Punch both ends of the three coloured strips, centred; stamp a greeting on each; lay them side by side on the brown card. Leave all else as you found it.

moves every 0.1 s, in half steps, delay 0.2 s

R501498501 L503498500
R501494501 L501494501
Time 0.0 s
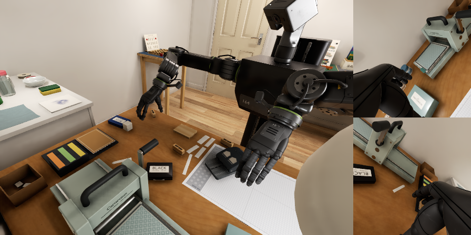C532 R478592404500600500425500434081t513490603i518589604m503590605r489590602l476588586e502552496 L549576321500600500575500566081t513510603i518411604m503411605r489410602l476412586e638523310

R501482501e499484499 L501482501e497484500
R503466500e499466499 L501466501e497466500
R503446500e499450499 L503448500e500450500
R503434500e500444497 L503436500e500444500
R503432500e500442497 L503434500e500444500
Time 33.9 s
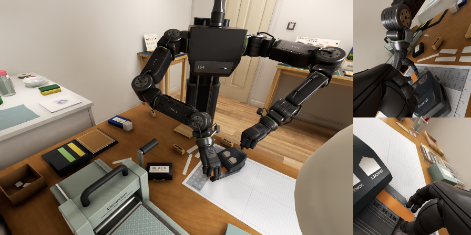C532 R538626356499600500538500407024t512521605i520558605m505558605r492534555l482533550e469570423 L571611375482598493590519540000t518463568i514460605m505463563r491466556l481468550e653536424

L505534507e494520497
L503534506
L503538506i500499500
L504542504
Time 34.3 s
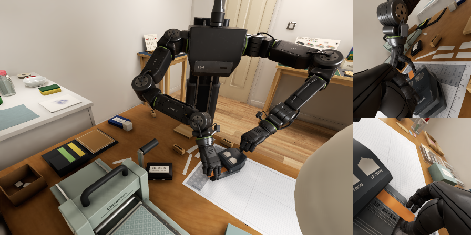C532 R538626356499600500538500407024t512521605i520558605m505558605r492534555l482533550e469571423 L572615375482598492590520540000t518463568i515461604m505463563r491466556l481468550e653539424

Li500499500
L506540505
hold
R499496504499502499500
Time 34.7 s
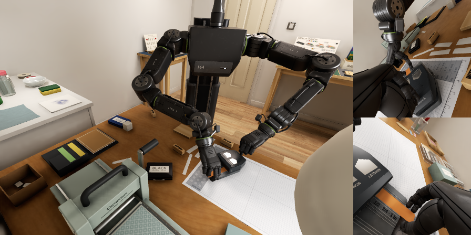C532 R538626356499600500538500407024t512521605i520558605m505558605r492534555l482533550e469571423 L572619376482598493590520540000t518463568i515463603m505463563r491466555l481468550e652542424

hold
Li498490505
Ri500499500 Li498488505
Li497487505
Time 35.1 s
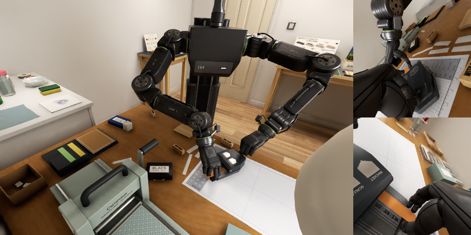C532 R538626356500600499537499407024t512521605i520558605m505558605r492534555l482533550e469571423 L573620376482598493590519540000t518463568i516469600m505463563r491466555l481468550e652542424

R500500500i501498500 L493492502i498489504
R497500497 L487472499i498488504
R497502497t500505500i501494500m500494500 L483450498i498487504
Rt500503499i501498499m500499499 L483434495i498488503
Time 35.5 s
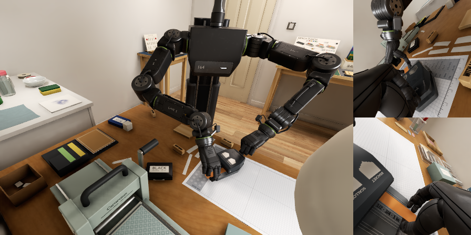C532 R537626355500600499537499407025t512521605i519559606m505558606r492534555l482533550e469571423 L573619376482598493590519540000t518464568i516466602m505463563r491466555l481468550e652542425

Rt500503499i501498499m500499499 L489416498i498488503e503442497
R500500506t500502499i500498499m500499499r500500499l500500499 L496400499i498488503
Rt500502500m500498500 L517390502i498487503
Ri500498500 L548390503500498500500i499493501
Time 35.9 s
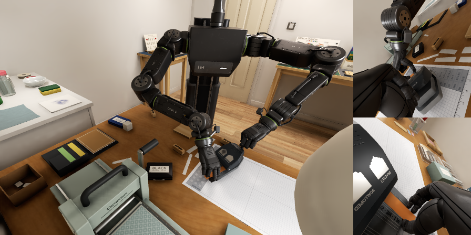C532 R537626355500600499537499407019t512525604i520557605m505556605r492534555l482533550e469571423 L571608375482598493590519540000t518463568i514459605m505463563r491466555l481468550e653535424

R489498498 L580398504i500503499
R471498487 L601408505500498500500i501506498
R454496480 L601420505500498500500i501504499e556494572
R444490476 L588432504e544488564
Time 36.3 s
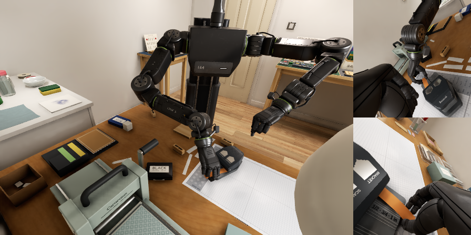C532 R536626355500600500537500407016t513526604i520555605m505554605r492534554l482533549e468571423 L579591375482598492589519541000t518463567i514457605m505463563r491466555l481468550e660528431

R452480481500486500500 L562450502e528490544
R468468488500464500500 L534474504e514496523
R491464498500438500500 Le505500507
R503472503500432500500t500499500i500499500r500500501l500500501 L503496503
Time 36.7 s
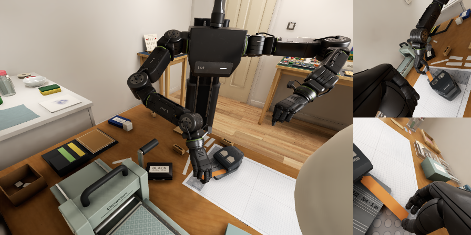C532 R528624351500600500541500409016t513526604i520555605m505554605r492534554l482533549e464569424 L593580376482598492589520541000t518463567i515459605m505463563r491466555l481468550e668526442

R507484504500450500500t501500500i500501500
Rt500501500i500501500r500499500l501500500
Rr500500499l500500499
Rl500500499
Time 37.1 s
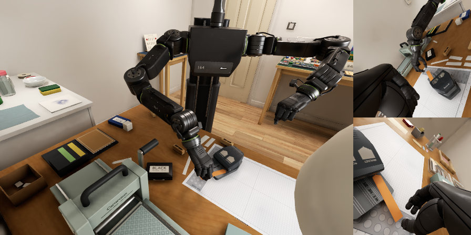C532 R528620351500600500568500427016t513526604i520555605m505554605r492534555l482533550e462563422 L594579376482598492589519541000t518463567i515459605m505463563r491466555l481468550e669526444

hold
R500500503500506500500t500499500
R503502506500526500500t500498500m500501500
R508506510500550500500t500496500i500502500m500503500r500500501l500500501
R509508511500570500500t500495500m500503500
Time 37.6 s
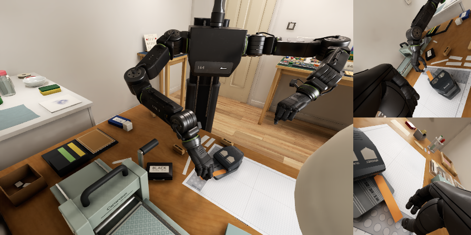C532 R528620351500600500569500428015t513527604i520555605m505554605r492534554l482533549e462563422 L594579376483598492589519541000t518463567i515459605m505463563r491466555l481468550e669526444

R512510511499574499500r500500501
R509514508499556499500
R507518507499534499500
R504522504
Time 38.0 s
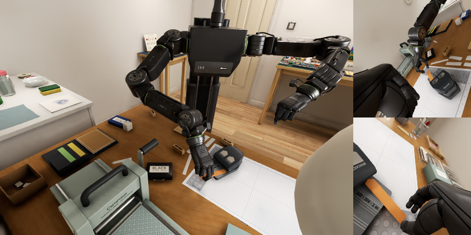C532 R530621352500600501542501409022t513522604i520557605m505557605r492534555l482533550e464566423 L594579376483598492589519541000t518463567i515459605m505463563r491466555l481468550e669526444

R504520504
R500514503
R500506503t500503500i500497500m500497500
Rt500504500i500496500m500496500
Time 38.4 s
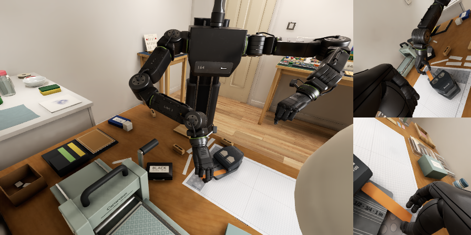C532 R531625353500600500528500404023t513521604i520557605m505557605r492534555l482533550e466570423 L594579376483598492589519541000t518463567i515459605m505463563r491466555l481468550e669526444

Rt500504500i500496500m500496500
Rt500501500i500501500m501500500
R494496500i500501500m500501500
R483492495t500501500i500501500m499500500r500500499l501500499
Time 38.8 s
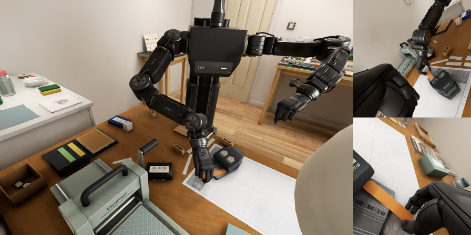C532 R531626353500600500528500404016t513525604i520554605m505553605r492534555l482533550e467570423 L594579376482598492589519541000t518463567i515459605m505463563r491466555l481468550e669526444

R471486493t500501500i500499500m500499500
R470476492t500502500i500498500m500498500r500500501l500500501
R474470493t500501500i500500501m501500500r500500501l500500501
R484476497i500499500m500499500
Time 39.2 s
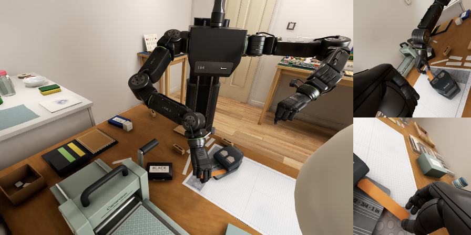C532 R528624352500600500528500404016t513526604i520554605m505553605r492534554l482533549e465569424 L594579376482598492589519541000t518463567i515459605m505463563r491466555l481468550e669526444

R492486500
Rr500500499l500500499
Rr499500500l501500500
Rl500500499
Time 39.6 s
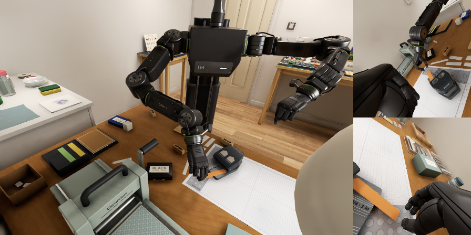C532 R526621351500600500528500404014t513526604i520553605m505552605r492534555l482533550e463568424 L594579376482598492589519541000t518463567i515459605m505463563r491466555l481468550e669526444

R507502504
R520506507t500498500i500502500m500502500l500501500
R530512511t500496500i500504500m500505500r501500500l500500501
R527516508t500495500i500504500m500505500
R517520508
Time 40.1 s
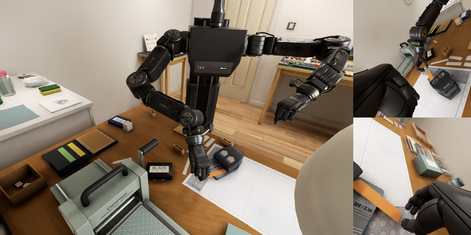C532 R528622352500600500528500404016t513525604i520554605m505553605r491534555l482533549e464568424 L594579376483598492589519541000t518463567i515459605m505463563r491466555l481468550e669526444

R509522505
R502520504
hold
R501504501
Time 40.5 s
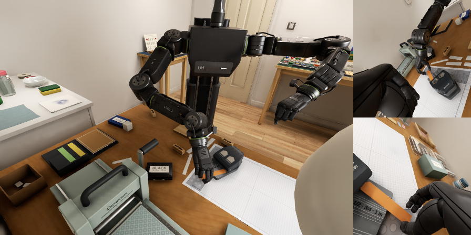C532 R531625353500600500528500404023t513521604i520557605m505558605r492534555l482533550e466570423 L594579376482598492589519541000t518463567i515459605m505463563r491466555l481468550e669526444

hold
hold
hold
Rt500505500i500496500m500495500
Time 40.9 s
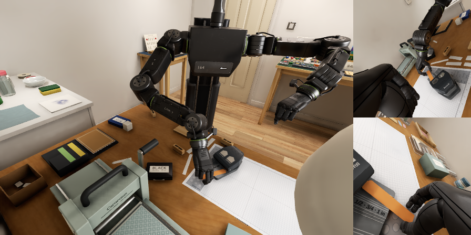C532 R531626353500600500528500404024t513521604i520557605m505558605r492534555l482533550e467571424 L594579376482598492589519541000t518463567i515459605m505463563r491466555l481468550e669526444

hold
Ri500496500
Rt500501500i500501500m500499500
Rt500502500i500499500l500500499
Rm500498499r500500499
R492496500t500503499i500499500
R480492495
R470482492
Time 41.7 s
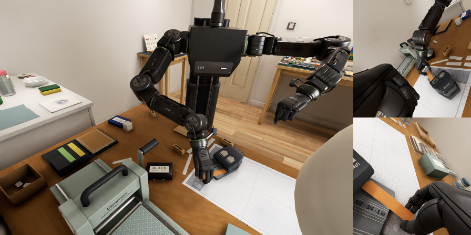C532 R531626352500600500528500404019t513523605i520554605m505555605r492534555l482533549e467571424 L594579376482598492589519541000t518463567i515459605m505463563r491466555l481468550e669526444

R470468492
R476464494
hold
hold
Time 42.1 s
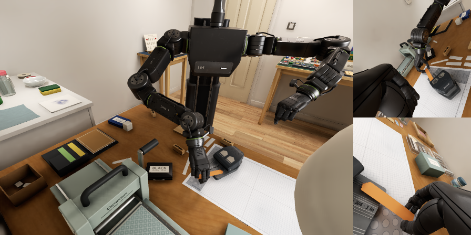C532 R527623351500600500528500404019t513523604i520554605m505555605r492534554l482533549e465569424 L594579376482598492589519541000t518463567i515459605m505463563r491466555l481468550e669526444

hold
R499498501
hold
R499498501500496500500
R497496500500480500500
R496496499500456500500
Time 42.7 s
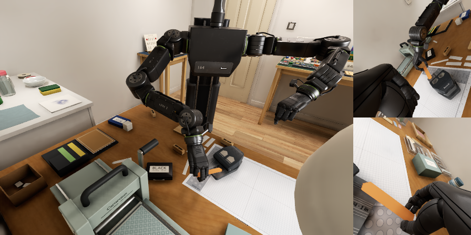C532 R526621351500600500528500404019t513523604i520554605m505555605r492534554l482533549e463568424 L594579376482598492589519541000t518463567i515459605m505463563r491466555l481468550e669526444

R501494501500428500500
R512492505500408500500
R522490509499396499500
R529490513499390499500
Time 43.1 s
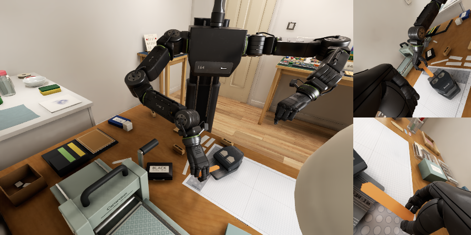C532 R526621351499600501547501412019t513523604i520554605m505555605r492534554l482533549e462566423 L594579376482598492589519541000t518463567i515459605m505463563r491466555l481468550e669526444

R538490515496388499500
R545492519496386499500
R551496521493386499500
R555498525493388499500
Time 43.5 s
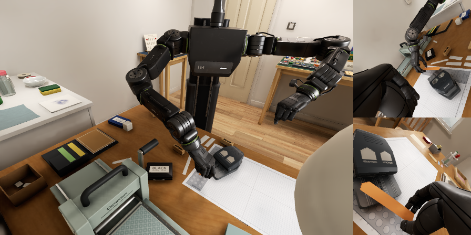C532 R530620352499600500589501455019t513523604i520554605m505555605r492534554l482533549e465563420 L594579376483598492589519541000t518463567i515459605m505463563r491466555l481468550e669526444

R555502525491396498500
R548506524491408498500e602476468
R532514518491436498500e575480479
R516522509490464496500e543492491
